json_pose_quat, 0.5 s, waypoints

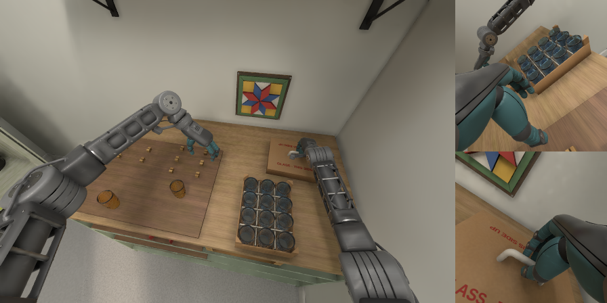R 831 -189 937, 28 -1 -96, 96 0 28, 14, tips 15 31 125, 24 60 126, 6 60 126, -10 40 66. L 615 212 1062, 0 1 -100, 4 100 1, 70, tips 15 -4 124, 24 -89 126, 6 -89 125, -10 -40 66. Base. Camera 235 19 1573, 63 16 -76, 24 -97 0
{"right": {"position": [0.831, -0.189, 0.937], "rotation": [0.101, 0.701, 0.699, 0.097], "gripper": 0.014, "thumb": [0.015, 0.031, 0.125], "index": [0.024, 0.060, 0.126], "middle": [0.006, 0.060, 0.126], "ring": [-0.010, 0.040, 0.066]}, "left": {"position": [0.615, 0.212, 1.062], "rotation": [0.001, 0.020, 1.000, 0.006], "gripper": 0.070, "thumb": [0.015, -0.004, 0.124], "index": [0.024, -0.089, 0.126], "middle": [0.006, -0.089, 0.125], "ring": [-0.010, -0.040, 0.066]}, "base": [0.000, 0.000, 0.000]}

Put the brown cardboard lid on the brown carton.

{"right": {"position": [0.831, -0.189, 0.934], "rotation": [0.105, 0.701, 0.699, 0.101], "gripper": 0.000, "thumb": [0.016, 0.050, 0.119], "index": [0.022, 0.048, 0.122], "middle": [0.005, 0.049, 0.122], "ring": [-0.010, 0.040, 0.064]}, "left": {"position": [0.615, 0.212, 1.063], "index": [0.024, -0.090, 0.125], "middle": [0.006, -0.090, 0.125], "ring": [-0.010, -0.040, 0.065]}, "base": [-0.001, -0.001, 0.000]}
